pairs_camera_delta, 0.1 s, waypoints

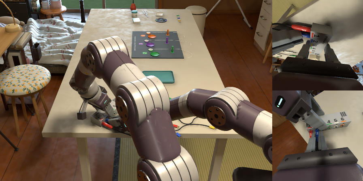R -83 115 1115, -69 18 70, 58 -45 68, 11. L -121 76 1151, 25 49 84, -82 -35 45, 50. Camera 1500, 0 -83 -56

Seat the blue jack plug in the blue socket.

R: position x=+5 y=+1 z=-4 rotation rx=+0.4 ry=-1.3 rz=+0.2 grip=-11 | L: position x=+7 y=+5 z=-2 rotation rx=-1.4 ry=+0.7 rz=-1.6 grip=-10
